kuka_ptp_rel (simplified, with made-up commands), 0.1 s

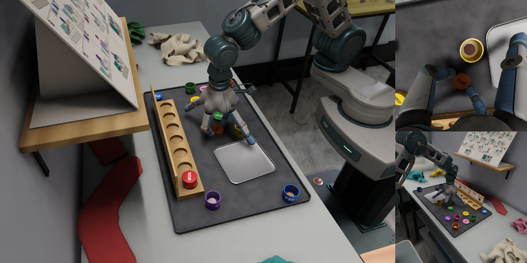R joints 77 -84 31 100 0 50 -28, 500 -112 23, 0 0 -100, 82 57 0, 41, tips 0 -30 157, 124 0 139, 0 30 158, -124 0 138. Torso joints 524. Base. Camera 746 526 650, -20 -70 -69, -96 28 -1

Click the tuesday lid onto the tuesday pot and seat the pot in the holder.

GRIP(21.3)
SET_thumb({thumb_x 0.0, thumb_y 3.2, thumb_z 0.0})
SET_middle({middle_x 0.0, middle_y -3.4, middle_z -0.5})
